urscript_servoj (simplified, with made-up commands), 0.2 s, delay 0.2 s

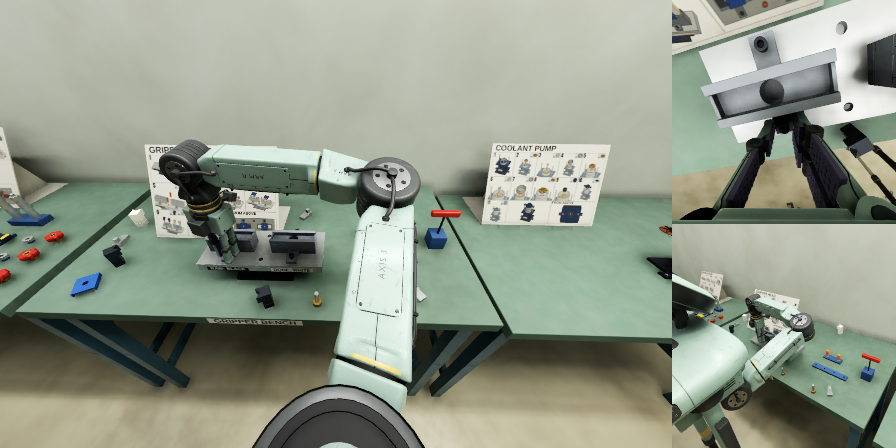R joints 18 107 -84 103 -73 89 101, 623 297 106, 2 6 -100, -26 -96 -6, 22. Torso joints 620. Base. Head 1 41. Camera 240 2 538, 76 2 -65, 2 -100 0
servoj([0.3184, 1.8671, -1.4575, 1.8032, -1.2700, 1.5484, 1.7663])
rq_move(208)
set_torso([0.620])
set_base([0.000, 0.000, 0.0000])
set_head([0.0249, 0.7136])

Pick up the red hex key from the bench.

servoj([0.3273, 1.8968, -1.4164, 1.7779, -1.2308, 1.5862, 1.7306])
